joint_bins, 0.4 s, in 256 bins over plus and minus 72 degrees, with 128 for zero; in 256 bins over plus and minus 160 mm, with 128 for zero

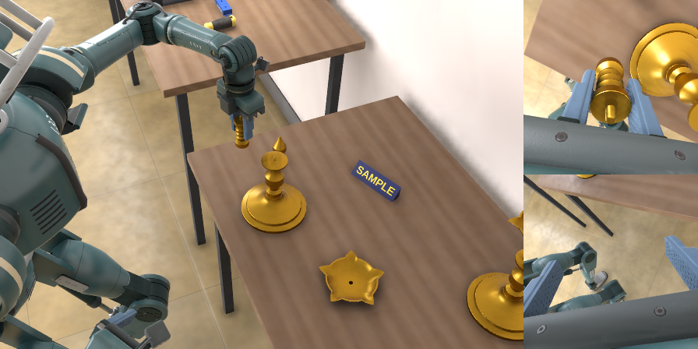R joints 4 69 25 125 -63 87 -15, 345 -270 277, 23 70 -67, 84 -49 -23, 110. L joints 77 65 -70 110 -93 100 86, 424 315 163, 1 2 -100, 68 -73 0, 33. Torso joints 311. Base. Camera 507 -647 1032, -3 69 -73, 100 4 0

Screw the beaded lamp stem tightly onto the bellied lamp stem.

128 128 128 128 128 128 128 255 152 104 116 107 137 136 203 0 128 128 128 128
